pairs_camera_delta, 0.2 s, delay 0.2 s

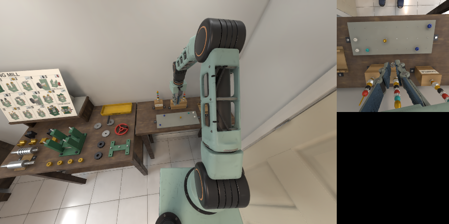R 61 -73 836, 0 61 79, -93 28 -22, 15. Base. Camera 733, 0 -62 -79

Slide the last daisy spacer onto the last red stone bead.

position x=+55 y=-74 z=-35 rotation rx=-0.1 ry=+0.1 rz=+0.0 grip=-4 | base forward=+0 left=+0 turn_left=+0.0
